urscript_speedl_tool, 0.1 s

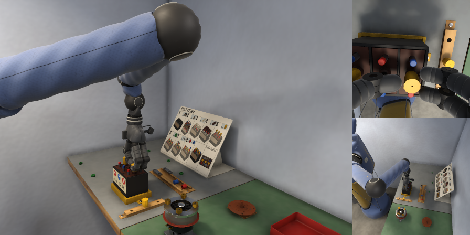R -159 430 963, -2 100 -7, 56 -4 -83, 23, tips 0 -25 158, 15 21 160, -15 22 160. Base. Camera 558, 0 23 97, 100 -1 0

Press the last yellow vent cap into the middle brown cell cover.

speedl(in_tool([-0.006, 0.023, -0.068, 0.03, 0.07, 0.27]), a=5)
rq_move(191)
set_thumb([0.000, 0.014, -0.010])
set_index([0.000, 0.000, 0.000])
set_middle([0.000, -0.016, -0.002])
set_base([0.000, 0.000, 0.00])
